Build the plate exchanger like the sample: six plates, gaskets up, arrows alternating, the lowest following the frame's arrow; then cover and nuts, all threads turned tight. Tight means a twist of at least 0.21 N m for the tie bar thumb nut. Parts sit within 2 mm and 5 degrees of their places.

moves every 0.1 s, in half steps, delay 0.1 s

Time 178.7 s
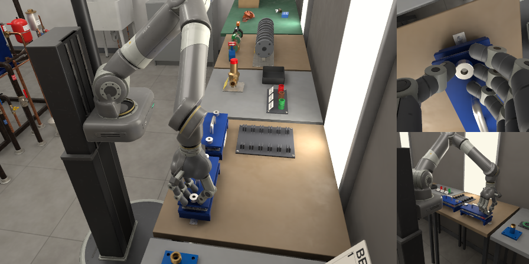C536 R486679415499600499417500556023t500478676i530517677m500524679r470517677e490559500

R496498502500420500500t500497499i500504500m500503499r500504500
R496498502502392500500t500497499i500505500m500504499r500505500
R498498500500386500500t500497499i500504500m500504500
R500494500500386500500t500498500i500503500
R500490500500386500500
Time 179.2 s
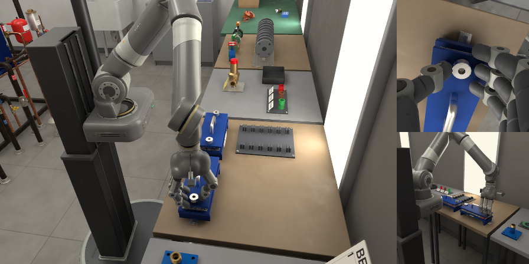C536 R485679415500600500401500490032t500473675i530521677m500527678r470522677e479550493

R500490498500386500500i500503500m500499500r500502500
R500494498500386500500i500503501r500503501
R502496500500386502500i500503501
R502498500500386502500i500503501r500502501
R502500500500386500500
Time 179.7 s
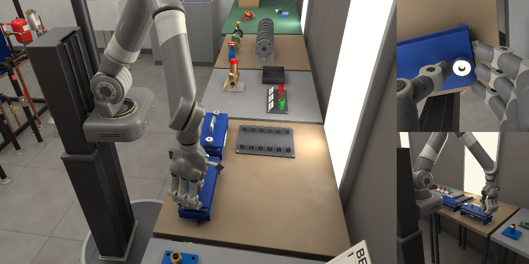C536 R486677415500600499465499406033t500472675i530525677m500528679r470525677e465540484

R500502498500386500500
R500504500502388500500
R500508502502390502500
R500508500500390500500t500504500i500495500m500494499r500496500
R500506500500392500500
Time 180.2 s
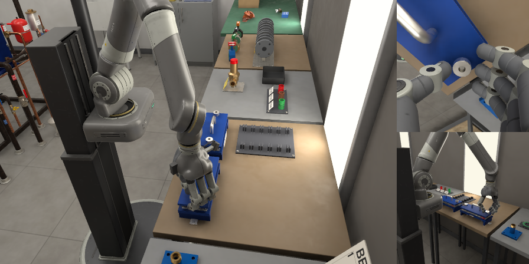C536 R486678415499600500568500427033t500472675i530527678m500527679r470526678e457537476

R498504502500414500500m500494499r500496500
R498504502500456500500t500501500i500501500m500499500r500501500
R496504502t500508497i500497499m500496499r500497499
Rt500517493i500492497m500491497r500492497
Rt500521492i500489497m500488496r500490497
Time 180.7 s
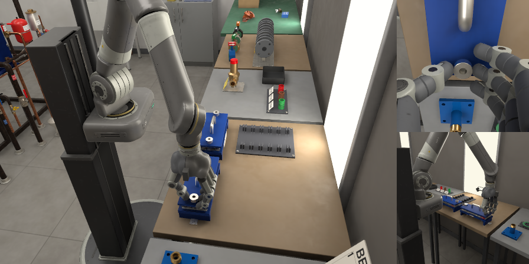C536 R486680415500600499598500480025t500475675i530523678m500523678r470523678e453537472

Rt500518493m500487496
Rt500517493i500494498m500483495r500494498
R502500500500522500500t500514495i500498500r500497500
R502500500500566500500t500512496i500500501m500486497r500500501
R504500500500600500500t500509497i500503501m500488497r500503501
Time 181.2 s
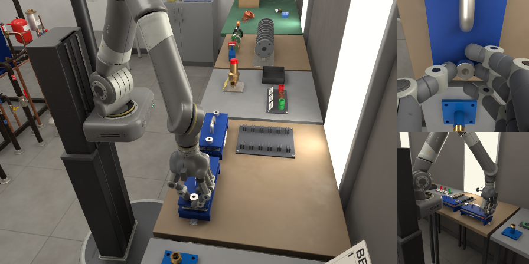C536 R485680415500600499596499473022t500480674i530511674m500525678r470511674e453537473

R504500500500612500500t500507498i500503501m500489497r500503501e535510524
R502500500500616500500t500505498i500504501m500491497r500504501
R504500500500616500500t500504499i500504501m500491498r500504501
R502502498500614500500t500503499m500492498r500503501
R502500498500614500500t500504499m500490498
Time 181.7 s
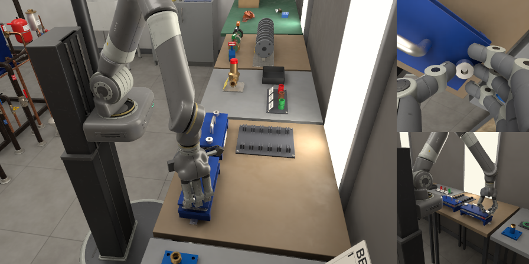C536 R486680415500600499525499403023t500478675i530515676m500524678r470516676e461539479

R502500500500614500500t500506498
R502502500500614500500
R502502498500616498500i500499500m500490497r500499500
R502502498500616498500m500491497e552532537
R500502498500614500500
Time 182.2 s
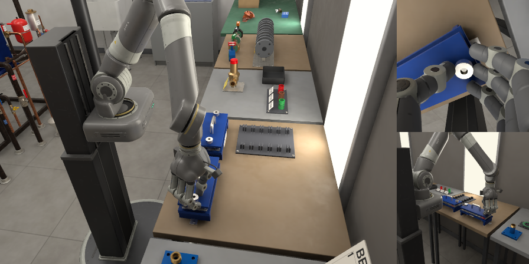C536 R486680415500600500424500435023t500477675i530517676m500524679r470517677e472544487

R500502500500614500500
R500500500500614500500t500505498i500501500m500492498r500501500
R498500498500614500500t500505499m500492498
R498500500500596500500t500503499m500495499
R498498502500552500500t500501500i500499500m500499500r500499500
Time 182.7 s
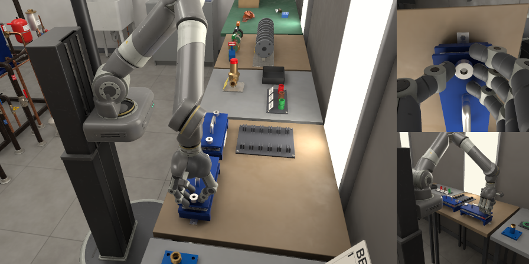C536 R486680415500600500408500539023t500477675i530517676m500523678r470517677e487556498

R496498502500498500500t500499500i500501500m500501500r500501500
R494500501500442500500t500498500i500502500m500502500r500502500
R496498500500406500500t500497499i500504500m500504499r500504500
R498498500500396500500t500497499i500504500r500504500
R500496500500394500500m500502500
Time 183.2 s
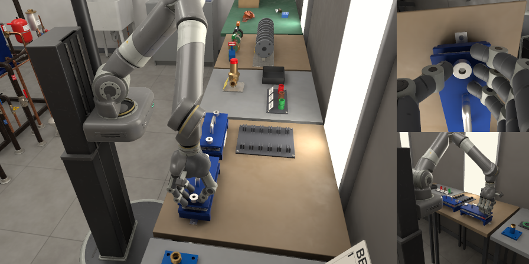C536 R485679415500600499401500512031t500473676i530519676m500527678r470520677e481551494

R500494500500394502500
R500494500500396502500i500504501r500503501
R502500500500396500500t500499501i500504501m500499500r500504501
R502506498500414500500i500504501r500504501
R500504498500454500500i500503501r500503501
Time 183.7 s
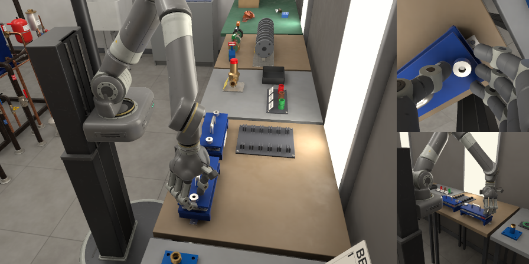C536 R486679415500600499430499428033t500472675i530524677m500528679r470523677e470543487

hold
R500500502
Rr500501500
R500502500500502502500t500502500i500499500m500498500r500499500
R500508502496500503500t500508498i500496499m500495499r500496499
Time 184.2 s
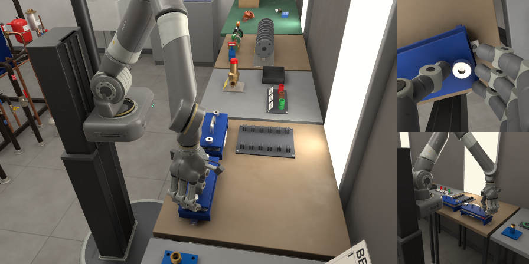C536 R486679414500600499446499416034t500471676i530526678m500527678r470526678e468542485

R502510504491500505500t500506500i500494500m500494500r500494500
R501510506i500496500m500494500
R501510506t500503501i500496501m500500499r500496501
Rt500503501i500496500m500499499r500495500
R500510502t500504501i500495500
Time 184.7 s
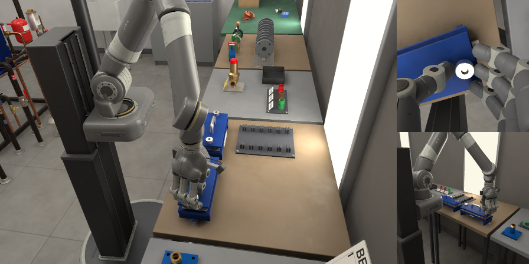C536 R486680416498600496446495416026t500476675i530521678m500526679r470521678e470542488

Rm500498500
R498510498498518502500t500502500i500499500m500496499
R498510496498564502500t500512495i500495498m500490497r500494498
R500510496498600502500t500521490i500490495m500485495r500488495
R503510494498614502500t500525488i500488495m500484495r500487495
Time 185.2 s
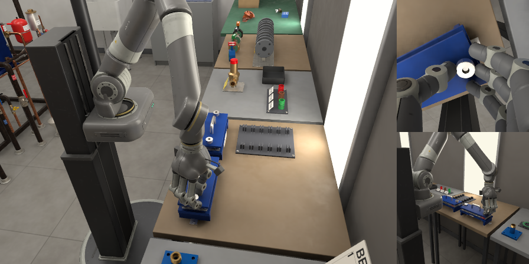C536 R486680416497600497429496429023t500480675i530516678m500526678r470516678e473544490

R499508490498618502500t500522490m500483495
R495506487500618500500m500481494
R492506487500616500500t500521490m500483495
R490506487498616500500t500520491
R487506490498600502500
